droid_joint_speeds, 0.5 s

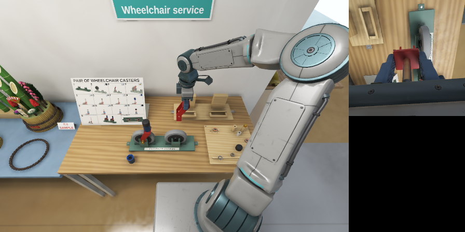R joints 39 35 68 111 -38 60 -43, 501 96 274, 0 0 -100, -100 0 0, 40. Torso joints 601. Base. Head 0 51. Camera 0 150 799, 63 0 -78, 0 -100 0

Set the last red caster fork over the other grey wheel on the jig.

[0.06, -0.15, 0.08, 0.33, 0.04, -0.22, 0.15, 0.73, 0.000, 0.000, 0.000, 0.000, 0.00, 0.00]
